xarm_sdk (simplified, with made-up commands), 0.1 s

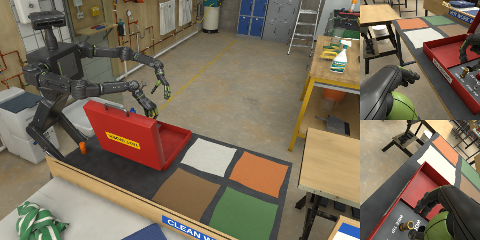R 673 -36 114, -2 -1 -100, 99 -10 -2, 29, tips 15 25 124, 24 69 125, 6 69 125, -10 40 66, -22 39 59. L 642 189 149, -19 -58 -79, -96 29 2, 96, tips 15 12 123, 21 -106 124, 4 -106 125, -13 -107 122, -28 -104 102. Base. Camera 1242 -1271 996, -24 79 -56, 95 30 1
right.set_servo_cartesian([673.0, -35.7, 113.7, -179.0, 0.5, 84.1])
right.set_gripper_position(257)
right.move_thumb(15.0, 25.0, 124.3)
right.move_index(23.6, 68.7, 125.5)
right.move_middle(5.9, 69.4, 125.2)
right.move_ring(-9.9, 40.4, 65.6)
right.move_little(-21.7, 39.4, 59.1)
left.set_servo_cartesian([641.9, 189.2, 148.5, 178.8, -37.8, -106.1])
left.set_gripper_position(850)
left.move_thumb(15.0, 12.0, 123.1)
left.move_index(21.1, -105.7, 124.2)
left.move_middle(4.0, -106.2, 125.3)
left.move_ring(-12.5, -106.9, 121.5)
left.move_little(-28.1, -104.4, 102.2)
base.move(0.0, 0.0, 0.0)

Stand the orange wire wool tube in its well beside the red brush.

right.set_servo_cartesian([661.7, -42.0, 119.4, -179.0, 0.6, 84.1])
right.set_gripper_position(411)
right.move_thumb(15.1, 15.8, 124.3)
right.move_index(23.6, 77.7, 125.4)
right.move_middle(6.8, 77.3, 125.2)
right.move_ring(-9.9, 40.4, 65.8)
right.move_little(-21.5, 39.4, 58.8)
left.set_servo_cartesian([641.8, 189.1, 148.6, 178.8, -37.7, -106.1])
base.move(0.1, 0.1, 0.0)
